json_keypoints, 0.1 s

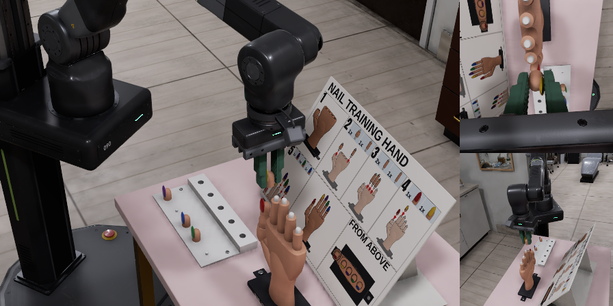R 642 -236 261, 2 4 -100, -57 -82 -4, 17. Camera 1022 -1111 1018, -37 71 -60, 89 46 0
{"arm": {"points": [639.3, -240.4, 380.4, 652.1, -220.3, 261.4, 631.0, -250.9, 259.7]}}

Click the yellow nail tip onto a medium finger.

{"arm": {"points": [654.2, -241.9, 376.4, 662.6, -228.9, 257.0, 651.1, -245.4, 256.0]}}
